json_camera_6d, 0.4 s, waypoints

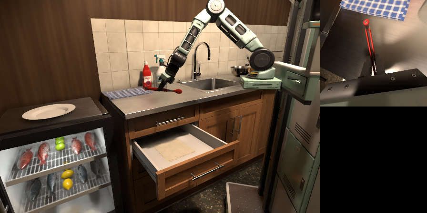R -1 -112 1123, -47 70 53, 49 -29 82, 12. Camera 617, -3 -95 -32
{"arm": {"position": [-0.001, -0.112, 1.123], "rotation": [-0.732, -0.648, 0.210, 0.493, -0.291, 0.820], "gripper": 0.012}}

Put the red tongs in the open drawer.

{"arm": {"position": [0.057, -0.090, 1.023], "rotation": [-0.471, -0.748, 0.467, 0.835, -0.207, 0.510], "gripper": 0.006}}
